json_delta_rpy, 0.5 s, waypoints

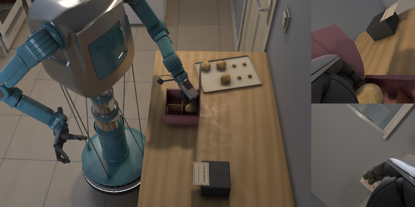R 223 -376 137, 98 12 15, 11 -99 8, 96, tips 15 -12 123, 21 106 124, 4 106 125. L 474 97 75, 15 -6 -99, -97 20 -15, 26, tips 15 -17 125, 16 -72 125, 6 -45 64. Base. Camera 987 -801 1309, -41 51 -76, 82 57 -5

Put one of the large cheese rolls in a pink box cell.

{"right": {"position": {"x": 0.0, "y": -0.1, "z": 0.0}}, "left": {"position": {"x": 0.2, "y": -0.1, "z": -43.8}, "rotation": {"roll": -0.1, "pitch": 0.0, "yaw": 0.0}, "grip": 0.12, "thumb": {"thumb_x": 0.1, "thumb_y": -6.6, "thumb_z": -0.6}, "index": {"index_x": 0.7, "index_y": 6.6, "index_z": -1.0}, "middle": {"middle_x": 0.0, "middle_y": 0.0, "middle_z": -0.1}}}
